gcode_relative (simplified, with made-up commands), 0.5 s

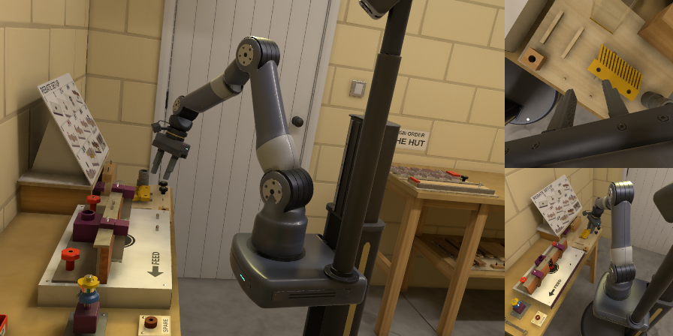R 341 -367 104, 28 9 -96, 70 -70 14, 40. Base. Camera 540 1042 542, -33 -91 -26, -94 30 15

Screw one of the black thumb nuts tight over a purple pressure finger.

G91 G1 X-23.5 Y-73.5 Z-26.2 A-4.1 B12.0 C12.4 S39.7
